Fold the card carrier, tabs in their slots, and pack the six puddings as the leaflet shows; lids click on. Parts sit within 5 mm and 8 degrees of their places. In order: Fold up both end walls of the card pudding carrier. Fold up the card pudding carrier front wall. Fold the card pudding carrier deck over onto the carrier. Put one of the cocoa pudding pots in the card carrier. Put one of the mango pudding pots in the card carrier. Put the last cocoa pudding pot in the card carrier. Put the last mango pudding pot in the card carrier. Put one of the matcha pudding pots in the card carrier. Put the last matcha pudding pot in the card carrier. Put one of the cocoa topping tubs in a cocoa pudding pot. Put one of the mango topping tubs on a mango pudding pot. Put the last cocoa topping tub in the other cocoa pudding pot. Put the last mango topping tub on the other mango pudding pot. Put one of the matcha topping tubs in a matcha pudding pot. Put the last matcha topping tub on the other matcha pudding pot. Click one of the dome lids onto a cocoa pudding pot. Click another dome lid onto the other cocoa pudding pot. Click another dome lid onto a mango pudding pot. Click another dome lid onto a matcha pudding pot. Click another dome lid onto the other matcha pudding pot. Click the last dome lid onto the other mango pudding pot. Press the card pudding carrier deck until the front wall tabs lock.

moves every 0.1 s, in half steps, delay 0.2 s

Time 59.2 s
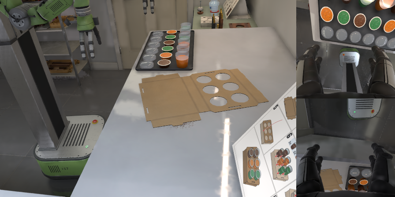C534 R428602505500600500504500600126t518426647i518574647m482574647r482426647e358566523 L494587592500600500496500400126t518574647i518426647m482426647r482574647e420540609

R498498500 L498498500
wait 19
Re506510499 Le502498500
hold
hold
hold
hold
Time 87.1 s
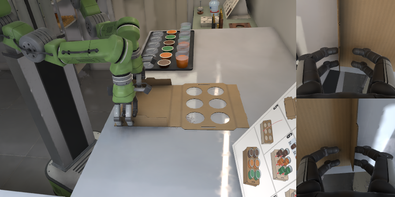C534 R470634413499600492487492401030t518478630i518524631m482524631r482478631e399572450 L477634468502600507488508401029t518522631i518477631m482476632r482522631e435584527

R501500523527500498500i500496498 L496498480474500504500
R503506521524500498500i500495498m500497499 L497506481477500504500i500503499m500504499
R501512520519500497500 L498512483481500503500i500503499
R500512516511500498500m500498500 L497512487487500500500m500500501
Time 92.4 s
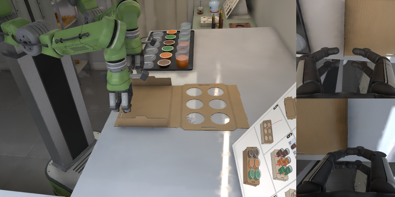C534 R469618410500600500488500401000t503507644i518508622m482507621r482493621e402565446 L477618472500600499488499401028t518522631i518478631m482478631r482522631e434579532

Rt499501500i500500496m500502498 B500500499
B502500494
Rt500501500 B504499483
B507499470
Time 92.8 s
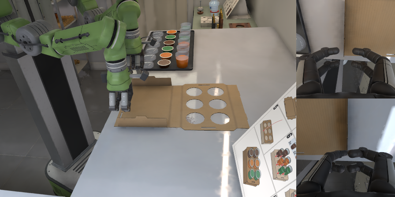C534 R469618410500600500487500401000t500499646i518512611m482511609r482489609e401565446 L477618472500600499488499401028t518522631i518478631m482478631r482522631e434579531

Ri500499499 B509498457
Rt500500501 B512498446
R499500499 B514497437
B516497430
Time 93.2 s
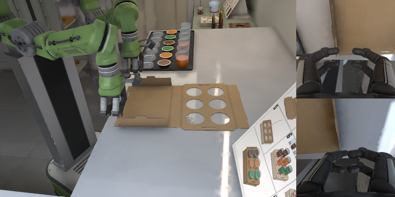C534 R463618402500600500480500402000t500500646i518512609m482511608r482489608e398565442 L476618463500600499480499402028t518522631i518478631m482478631r482522631e437579525

B517497424
B518497421
B518496419
B517496420
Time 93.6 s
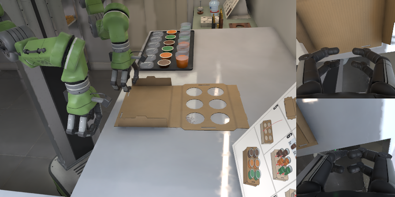C534 R444618383500600500461500408000t500500647i518511608m482511608r482489608e388565436 L468618440500600499461499408028t518522631i518478631m482478631r482522631e442579510

B517497423
B516497429
B514497436
B512498446
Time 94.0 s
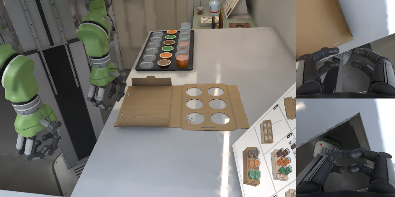C534 R417618366500600500441500419000t500500647i518511608m482511608r482489608e375565431 L454618417500600500441500419028t518522631i518478631m482478631r482522631e445579490

B510499456
L501498504500500500500 B507499468
L502498502 B504499480
hold
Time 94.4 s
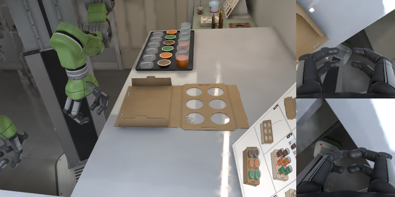C534 R396618358500600500429500430000t500500647i518511608m482511608r482489608e366565429 L441618402500600500429500430028t518522631i518478631m482478631r482522631e444579477

hold
hold
hold
hold
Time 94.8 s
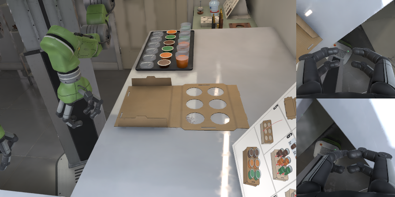C534 R392618357500600500426500433000t500500647i518511608m482511608r482489608e363565429 L438618400500600500426500432028t518522631i518478631m482478631r482522631e443579473

hold
hold
hold
hold
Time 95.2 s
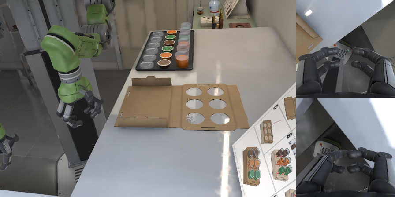C534 R392618358500600500426500432000t500500647i518511608m482511608r482489608e363565429 L438618400500600500426500432028t518522631i518478631m482478631r482522631e443579473

E512502
E537506
E571511
E603516
E622519
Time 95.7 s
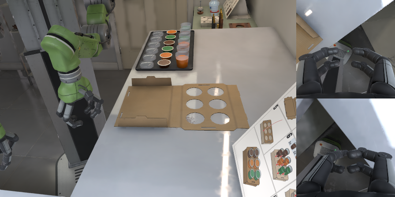C534 R392618358500600500426500432000t500500647i518511608m482511608r482489608e363565429 L438618400500600500426500432028t518522631i518478631m482478631r482522631e443579473

E624520
E607517
E575512
hold
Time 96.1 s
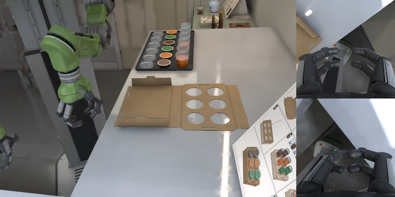C534 R392618358500600500426500432000t500500647i518511608m482511608r482489608e363565429 L438618400500600500426500432028t518522631i518478631m482478631r482522631e443579473

hold
hold
hold
hold
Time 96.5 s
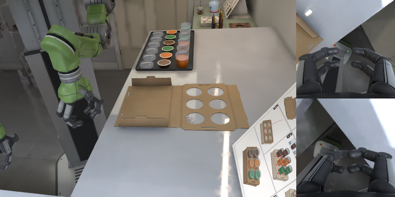C534 R392618358500600500426500432000t500500647i518511608m482511608r482489608e363565429 L438618400500600500426500432028t518522631i518478631m482478631r482522631e443579473

hold
R501498504 L503498500500498500500
R511498514498498497500 L519498498500492500500
R525498529495496494500 L539500492500482500500e507492492
R546500553491494489500 L573500487500466500500e514492482
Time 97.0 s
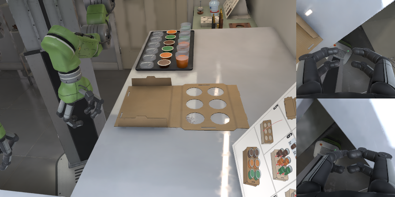C534 R392618358500600500426500432000t500500647i518511608m482511608r482489608e363565429 L439618400500600500427500432028t518522631i518478631m482478631r482522631e443579473

R563498575489490486500 L603498479502452499500e522490470
R574500589488488481500 L620498476502446499500
R581498592487488480500 L626496473502444499500
R581502592487488480500 L626498473502442499500
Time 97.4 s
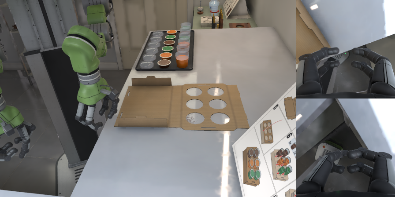C534 R403618369509599493430501428000t500500647i518511608m482511608r482489608e362569439 L455618396499600501448501415028t518522631i518478631m482478631r482522631e446577470

R581500592487486480500 L624498475500442497500
R581500592487486477500 L623498483502442496500
R581500594487488477500 L622498492502442496500
R581500594487488477500 L620498501500442497500
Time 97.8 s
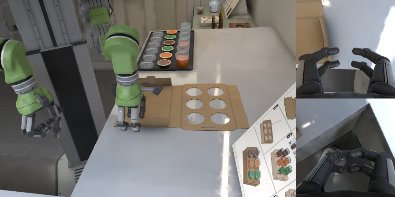C534 R420618388523596485438503422000t500500647i518511608m482511608r482489608e357574453 L481618391499600503486502401028t518522631i518478631m482478631r482522631e455576460

R581500594486486478500 L617498511500444497500
R581500594487486480500 L614498520502444499500
R579500593487488480500 L613498529502442499500
R581502592487488477500 L611496538502442499500
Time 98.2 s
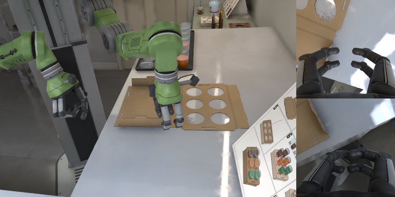C534 R437618407539590478445503416000t500500647i518511608m482511608r482489608e351579461 L506618391498600504527504404028t518522631i518478631m482478631r482522631e466574453

R581502592487486477500 L608498548502442499500
R581500592487486477500 L605498558500442500500
R578502591486486478500 L604498566500444500500
R570512580487488480500 L605496573502444499500
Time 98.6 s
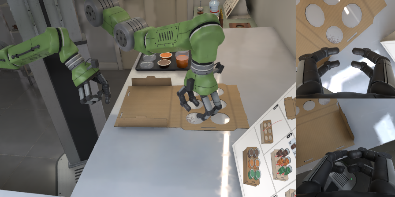C534 R454618425553581474453502412000t500500647i518511608m482511608r482489608e348583462 L529618400495600504564506423028t518522631i518478631m482478631r482522631e479571452

R554522564491490485500 L601496576502444499500
R531530537495494491500 L601496576502442499500
R512534516 L597500574503444500500
R502524503500498497500 L582512563503452500500
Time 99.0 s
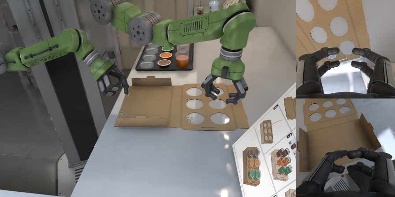C534 R467620439563572472459500409000t500500647i518511608m482511608r482489608e351586461 L549618413493600502586507450028t518522631i518478631m482478631r482522631e491569456

L561528549502464499500
L534538527500480497500
L511538511
L498524501
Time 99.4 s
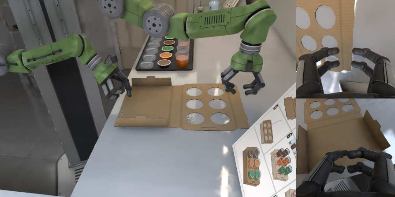C534 R469625441565571472461500408000t500500647i518511608m482511608r482489608e351587461 L567622427491600501598509485028t518522631i518478631m482478631r482522631e503565460

hold
hold
hold
hold
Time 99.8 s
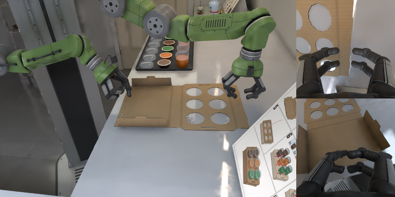C534 R469625441565571472461500408000t500500647i518511608m482511608r482489608e351587461 L568627427492600501599508486028t518522631i518478631m482478631r482522631e504566461

hold
R497498502 L497496502
L496494501
R496496501
hold
L497498502
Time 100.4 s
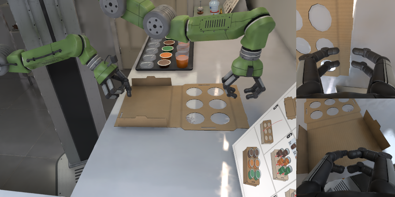C534 R469624441565571472461500408000t500500647i518511608m482511608r482489608e351587461 L568626427492600501599508486028t518522631i518478631m482478631r482522631e504566461

hold
R497506502 L497504502
R497520502 L498516504
R497530502 L499530506500498500500
R498534501 L500542507
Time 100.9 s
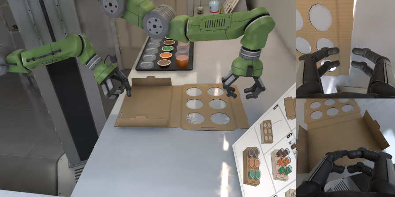C534 R469624441565571472461500408000t500500647i518511608m482511608r482489608e351587461 L568626427492600501599508486028t518522631i518478631m482478631r482522631e503566461

R498532501 L498542507
R498526501 L496530505
R497520502 L498514504
R497516502 L497506502
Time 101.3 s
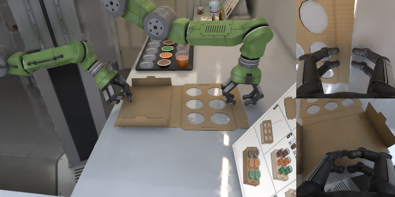C534 R469631441565571472461500408000t500500647i518511608m482511608r482489608e351589461 L568635428492600501599509487028t518522631i518478631m482478631r482522631e504567461

R496518501 L496504501
R494518499t499497501 L491504502
L488504501
R495516496500500503500t498496501 L488504501
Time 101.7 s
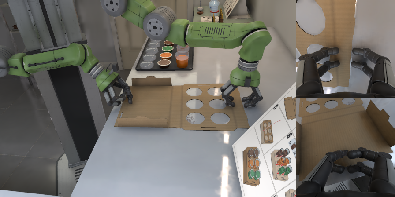C534 R469633442566570472461500408000t501503646i518511608m482511608r482489608e351589461 L568637429492600501599508487028t518522630i518478631m482478631r482522630e504568462

Rt498495501 L488504501
hold
R494516499 L490502500
R494516499t497495502 L493498500t500498500
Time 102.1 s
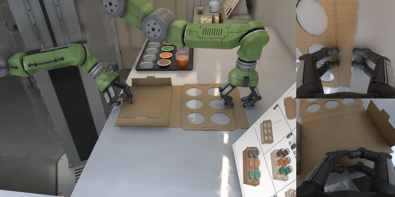C534 R469633442566570472461500408000t501502646i518511608m482511608r482489608e351589461 L567637429493600501599507487029t518523631i518478631m482478631r482523630e502569462

L493490500t500497500r500498500
L493480500499500498500r500497500
L493468500499500496500t500496499
Rt498496502 L488458501498500494500t500495499
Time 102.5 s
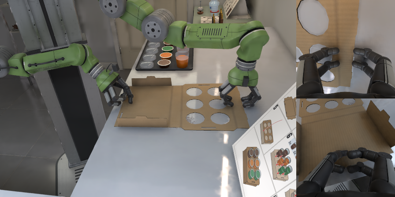C534 R469633442566570472461500408000t500502645i518511608m482511608r482489608e351589461 L566636429493600501599508487030t518525632i518478631m482478631r482524631e502570462

Rt498494502 L484446502500500493500t500495498r500496499
Rt498496501 L478436501498500491500r500496498
Rt498494502 L471426502499500488500t500494497r500495498
Rt499498500 L462420504499500488500
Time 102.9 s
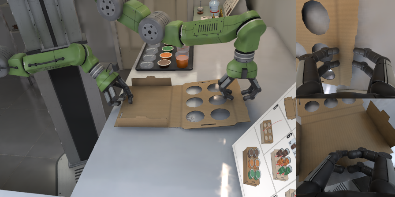C534 R469633442566570472461500408000t500502645i518511608m482511608r482489608e351589461 L566628429498600500599502486030t518524632i518478631m482478631r482524632e498572464

Rt499496501 L456412506499500486500t500499499r500499499
Rt499495501 L449414506499500486500t500502501r500501500
Rt498492502 L446422506499500486500t500503501r500502500
Rt498489503 L446434506499500488500
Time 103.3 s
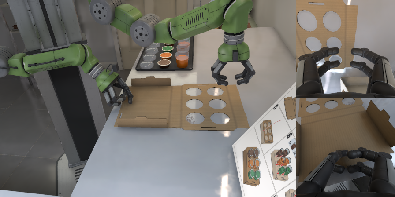C534 R469633442566570472461500408000t501502645i518511608m482511608r482489608e351589461 L559612430507600498599492486025t518519629i518478631m482478631r482520630e491574466

Rt497489503 L452448507498500491500
Rt497487503 L462464507501500494500
Rt497489503 L477480503500500497500
Rt497488503 L493494501
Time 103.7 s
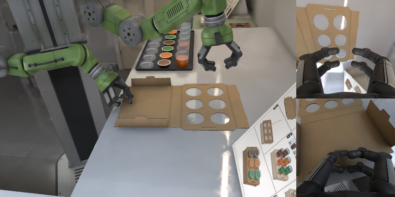C534 R469633442566570472461500408000t501500644i518511608m482511608r482489608e351589461 L549598431517598497598482487028t518522630i518478631m482478631r482522630e481573468

Rt497488503 L513508500501500504500
L533524497502500509500
L546542495501500512500
L556558494501500512500
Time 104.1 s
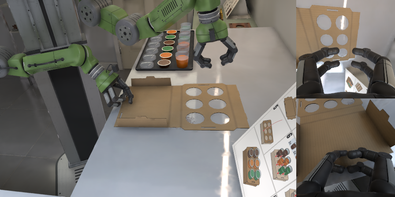C534 R469633441566570472461500408000t501499644i518511608m482511608r482489608e351589461 L547597431518598497597482487028t518522630i518478631m482478631r482522630e480573469

L559566495501500514500
Rt496488504 L558570493501500514500
L551566494501500517500
Rt496486505 L538556496501500522500
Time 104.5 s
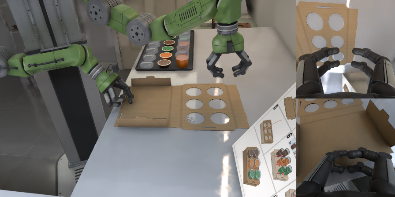C534 R469633441566570472461500408000t501498644i518511608m482511608r482489608e351589461 L558608430508600499599492486028t518522630i518478631m482478631r482522630e490573465

Rt497488504 L522536499502498519500
L507514500500500510500
hold
L497498502499500498500
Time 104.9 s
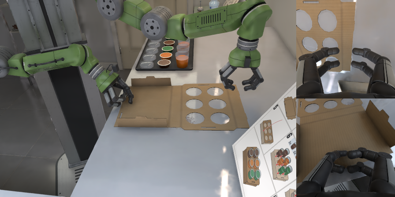C534 R469633441566570472461499408000t501499644i518511608m482511608r482489608e351589461 L566620429493600501599508487028t518522630i518478631m482478631r482522630e502566462

hold
L500508503
Rt497486505 L501526502
Rt497488504 L503548500
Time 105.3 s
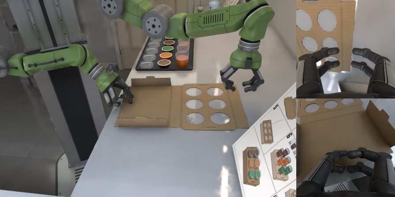C534 R469633441566570472461499408000t501499644i518511608m482511608r482489608e351589461 L566620429491600501599509487028t518522630i518478631m482478631r482522630e503566462

L506564501
L506564501
L503548500
L501530502
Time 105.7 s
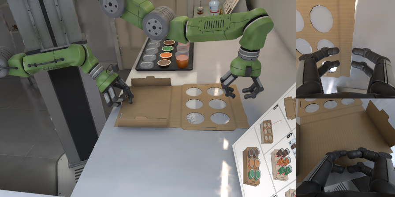C534 R469633441566570472461500408000t501499644i518511608m482511608r482489608e351589461 L567629428491600501599509486028t518522630i518478631m482478631r482522630e503567462

L498516501
Rt497486505 L496506501
Rt497488504 L491504502
L488504504
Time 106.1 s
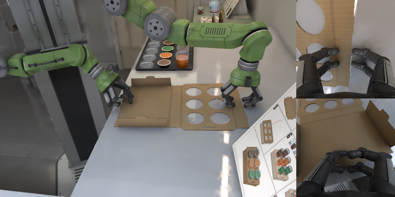C534 R469633441566570472461499408000t501499644i518511608m482511608r482489608e351589461 L568637428491600501599509487027t518521630i518478631m482478631r482522630e504568462

L487504503r500500501
L487502503500498500500
Lt500500501r500500501
L490504503
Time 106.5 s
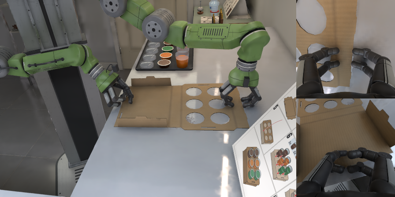C534 R469633441566570472461500408000t501499644i518511608m482511608r482489608e351589461 L567637429493600501599508487028t518522630i518478631m482478631r482522630e502570462

Rt497486505 L491502502
Rt498488504 L492498503t500498500
L492490503500500500500t500497500
Rt497487504 L494480502499500498500t500496499r500497499
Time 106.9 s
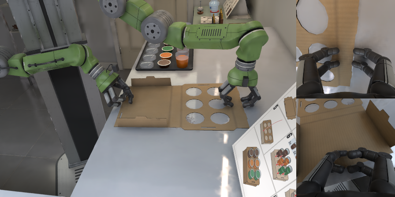C534 R469633441566570472461499408000t501499644i518511608m482511608r482489608e351589461 L566637429493600501599507487030t518524631i518478631m482478631r482524631e501571463

Rt497488504 L493468500499500496500
L491472502t500495498r500496498
Rt497486505 L491484502
Rt498487505 Lt500495497r500496498
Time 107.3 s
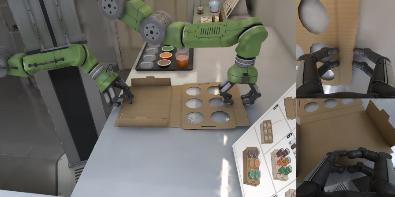C534 R469633441566570472461500408000t501499644i518511608m482511608r482489608e351589461 L566633429495600500599505487030t518524632i518478631m482478631r482524632e500572463

Rt498488504 Lt500495497
Lt500495497r500496498
L491486502499500498500t500495497
L484460502500500493500
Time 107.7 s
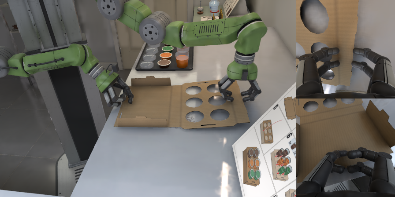C534 R469633441566570472461500408000t501499644i518511608m482511608r482489608e351589461 L566631429496600500599504487029t518523631i518478631m482478631r482523631e500572463

L475434504499500488500t500495497
L465420504499500488500r500496499
Rt498486505 L454414505499500488500
Rt498488505 L445414507499500486500
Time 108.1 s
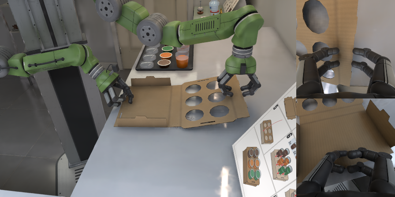C534 R469633441566570472461500408000t501499644i518511608m482511608r482489608e351589461 L565623429501600500599499487029t518523631i518478631m482478631r482523630e496573464

L438420508499500486500t500494498
L433430509499500488500t500493498
L438446508498500491500
L449462506501500494500
